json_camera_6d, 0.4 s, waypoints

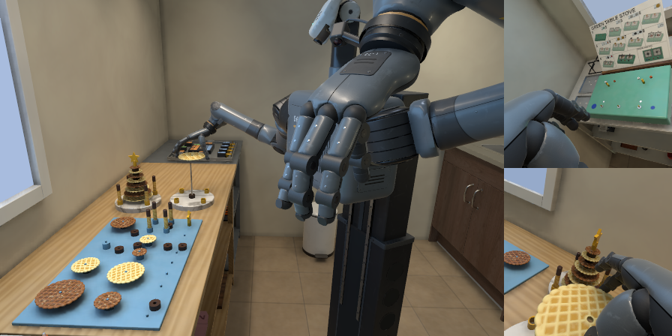R -258 -52 1484, -9 99 -7, -98 -10 -17, 96, tips 20 -16 120, 32 130 107, 6 115 124, -21 131 104. L 82 17 347, -1 95 30, 73 -20 66, 96, tips 17 13 122, 29 -106 123, 6 -107 125, -18 -107 121. Base. Camera 596, 1 -95 -30
{"right": {"position": [-0.258, -0.052, 1.484], "rotation": [0.177, -0.058, -0.982, -0.980, -0.098, -0.171], "gripper": 0.096, "thumb": [0.020, -0.016, 0.120], "index": [0.032, 0.130, 0.107], "middle": [0.006, 0.115, 0.124], "ring": [-0.021, 0.131, 0.104]}, "left": {"position": [0.082, 0.017, 0.347], "rotation": [-0.687, -0.222, 0.692, 0.727, -0.201, 0.657], "gripper": 0.096, "thumb": [0.017, 0.013, 0.122], "index": [0.029, -0.106, 0.123], "middle": [0.006, -0.107, 0.125], "ring": [-0.018, -0.107, 0.121]}, "base": [0.000, 0.000, 0.000]}

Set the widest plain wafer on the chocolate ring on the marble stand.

{"right": {"position": [-0.255, -0.037, 1.439], "rotation": [0.178, -0.061, -0.982, -0.980, -0.098, -0.172], "gripper": 0.096, "thumb": [0.019, -0.008, 0.124], "index": [0.032, 0.129, 0.106], "middle": [0.006, 0.104, 0.127], "ring": [-0.020, 0.131, 0.104]}, "left": {"position": [0.082, 0.017, 0.346], "rotation": [-0.687, -0.223, 0.692, 0.727, -0.201, 0.657], "gripper": 0.096, "thumb": [0.017, 0.013, 0.122], "index": [0.029, -0.106, 0.123], "middle": [0.006, -0.107, 0.125], "ring": [-0.018, -0.107, 0.121]}, "base": [0.000, 0.000, 0.000]}
